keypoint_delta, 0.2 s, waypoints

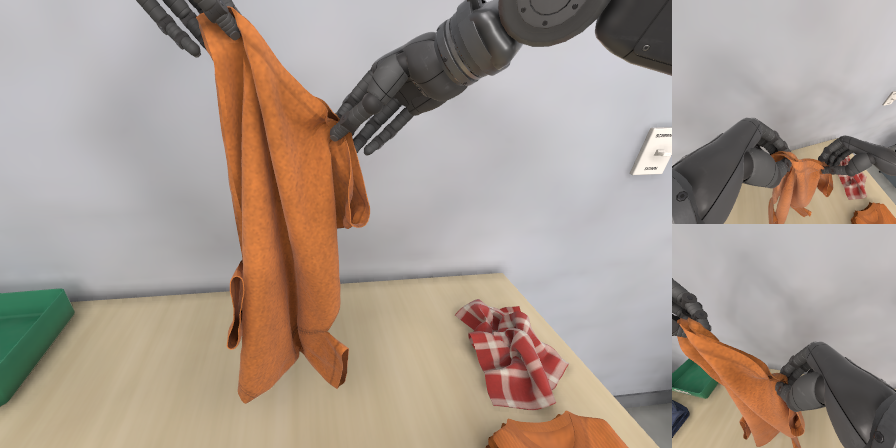R 4 92 384, -70 71 -7, -9 1 100, 0, tips 17 46 122, 19 60 126, 4 53 124, -13 50 122, -27 52 110. L -102 -11 370, 61 79 6, 10 0 -99, 0, tips 15 -47 121, 20 -60 126, 4 -56 124, -12 -53 121, -28 -54 109. Base. Head -6 26. Camera 591, 0 49 87, 100 -1 0

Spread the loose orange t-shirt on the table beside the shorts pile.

R495505500501499495500499504t502522489i500480492m501494497r500500500l500500500 L500500500t503480490i499518493m501506497r500500500l500500500 B500500500
